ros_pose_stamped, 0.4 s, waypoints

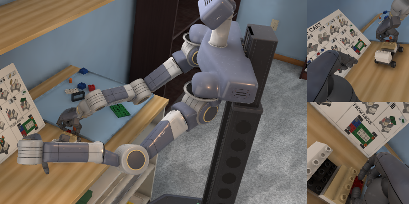R 557 40 53, -1 -13 -99, 95 -32 3, 8, tips 18 31 106, 18 62 107, 7 45 63, -10 43 56, -22 42 51. L 583 336 170, -11 -34 -94, -50 83 -24, 96, tips 15 12 123, 21 -106 124, 4 -106 125, -13 -107 122, -28 -104 102. Base. Camera 258 1388 1098, -1 -85 -53, -99 -5 11
right_pose: {position: {x: 0.5566, y: 0.0402, z: 0.0533}, orientation: {x: 0.811, y: 0.581, z: -0.044, w: 0.049}}
right_gripper: {position: 0.0079}
right_thumb: {thumb_x: 0.0179, thumb_y: 0.0307, thumb_z: 0.1059}
right_index: {index_x: 0.0179, index_y: 0.0624, index_z: 0.1072}
right_middle: {middle_x: 0.0065, middle_y: 0.0449, middle_z: 0.0628}
right_ring: {ring_x: -0.0100, ring_y: 0.0432, ring_z: 0.0562}
right_little: {little_x: -0.0220, little_y: 0.0418, little_z: 0.0508}
left_pose: {position: {x: 0.5827, y: 0.3363, z: 0.1697}, orientation: {x: 0.245, y: -0.953, z: 0.151, w: 0.097}}
left_gripper: {position: 0.0960}
left_thumb: {thumb_x: 0.0151, thumb_y: 0.0120, thumb_z: 0.1231}
left_index: {index_x: 0.0211, index_y: -0.1057, index_z: 0.1242}
left_middle: {middle_x: 0.0040, middle_y: -0.1062, middle_z: 0.1253}
left_ring: {ring_x: -0.0125, ring_y: -0.1069, ring_z: 0.1215}
left_little: {little_x: -0.0281, little_y: -0.1044, little_z: 0.1022}
base: {forward: 0.0000, left: 0.0000, turn_left: 0.000}

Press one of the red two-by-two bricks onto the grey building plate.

right_pose: {position: {x: 0.5568, y: 0.0393, z: 0.0533}, orientation: {x: 0.811, y: 0.581, z: -0.050, w: 0.049}}
right_gripper: {position: 0.0000}
right_thumb: {thumb_x: 0.0182, thumb_y: 0.0396, thumb_z: 0.1027}
right_index: {index_x: 0.0193, index_y: 0.0515, index_z: 0.1031}
right_middle: {middle_x: 0.0065, middle_y: 0.0449, middle_z: 0.0627}
right_ring: {ring_x: -0.0101, ring_y: 0.0434, ring_z: 0.0561}
right_little: {little_x: -0.0211, little_y: 0.0410, little_z: 0.0511}
left_pose: {position: {x: 0.5835, y: 0.3367, z: 0.1696}, orientation: {x: 0.246, y: -0.953, z: 0.151, w: 0.097}}
base: {forward: 0.0001, left: 0.0000, turn_left: 0.000}
